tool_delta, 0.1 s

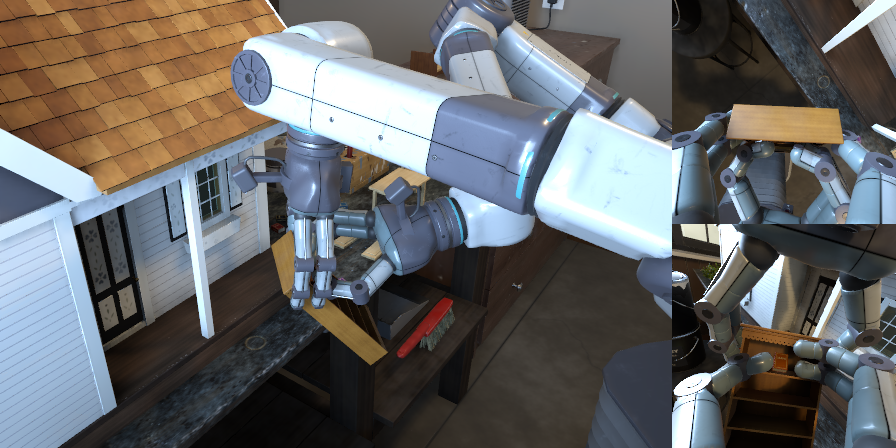R -31 382 575, -95 23 -21, -27 -27 93, 19, tips 0 -19 129, 12 17 131, -12 18 131. L -39 385 573, -12 99 -2, -22 0 98, 83, tips 0 52 145, 12 -49 147, -12 -49 146. Camera 561, 0 49 87, 100 0 0

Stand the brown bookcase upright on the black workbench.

R501501496500500500501i500500500m500500500 L500500500500500500486t500488500i500511500m500511500
